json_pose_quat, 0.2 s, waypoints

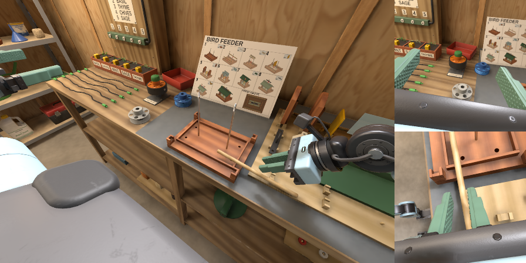R 498 23 84, -1 65 -76, 100 1 0, 22. L 285 555 313, 98 19 -9, 17 -97 -17, 110. Base. Head 34 43. Camera 189 46 437, 61 40 -68, 55 -83 0
{"right": {"position": [0.498, 0.023, 0.084], "rotation": [0.246, -0.658, -0.668, -0.245], "gripper": 0.022}, "left": {"position": [0.285, 0.555, 0.313], "rotation": [0.120, -0.739, -0.008, -0.663], "gripper": 0.110}, "base": [0.000, 0.000, 0.000], "head": [0.588, 0.754]}

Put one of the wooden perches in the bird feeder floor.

{"right": {"position": [0.498, 0.035, 0.061], "rotation": [0.245, -0.662, -0.665, -0.244]}}
